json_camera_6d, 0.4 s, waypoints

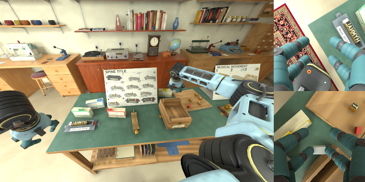R 301 -19 710, 31 46 83, 75 41 -51, 32, tips 19 -24 131, 19 24 131, -19 17 131, -19 -18 130. L -383 166 367, -42 56 71, 45 -56 70, 32, tips 19 24 131, 19 -24 131, -19 -24 131, -19 24 131. Base. Head -30 39. Camera 580, 0 -78 -63
{"right": {"position": [0.301, -0.019, 0.710], "rotation": [0.579, -0.786, 0.217, 0.752, 0.412, -0.515], "gripper": 0.032, "thumb": [0.019, -0.024, 0.131], "index": [0.019, 0.024, 0.131], "middle": [-0.019, 0.017, 0.131], "ring": [-0.019, -0.018, 0.130]}, "left": {"position": [-0.383, 0.166, 0.367], "rotation": [-0.789, -0.615, 0.011, 0.446, -0.559, 0.699], "gripper": 0.032, "thumb": [0.019, 0.024, 0.131], "index": [0.019, -0.024, 0.131], "middle": [-0.019, -0.024, 0.131], "ring": [-0.019, 0.024, 0.131]}, "base": [0.000, 0.000, 0.000], "head": [-0.527, 0.676]}

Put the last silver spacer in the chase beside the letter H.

{"right": {"position": [0.167, -0.046, 0.660], "rotation": [0.208, -0.903, 0.375, 0.971, 0.145, -0.188], "gripper": 0.032, "thumb": [0.019, -0.025, 0.131], "index": [0.019, 0.024, 0.130], "middle": [-0.019, 0.003, 0.126], "ring": [-0.019, -0.004, 0.124]}, "left": {"position": [-0.382, 0.165, 0.366], "rotation": [-0.790, -0.614, 0.012, 0.446, -0.560, 0.698], "gripper": 0.032, "thumb": [0.019, 0.024, 0.131], "index": [0.019, -0.024, 0.131], "middle": [-0.019, -0.024, 0.131], "ring": [-0.019, 0.024, 0.131]}, "base": [0.000, 0.000, 0.000], "head": [-0.526, 0.677]}
